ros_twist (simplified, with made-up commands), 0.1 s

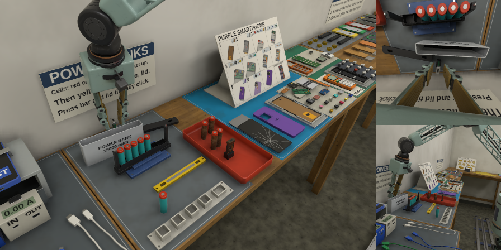R 916 467 71, 21 -5 -98, 21 98 0, 36. Camera 249 767 597, 58 -54 -61, -67 -74 3

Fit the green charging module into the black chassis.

twist: {linear: {x: 0.003, y: 0.000, z: -0.005}, angular: {x: 0.00, y: 0.00, z: 0.00}}
gripper: {position: 0.000}
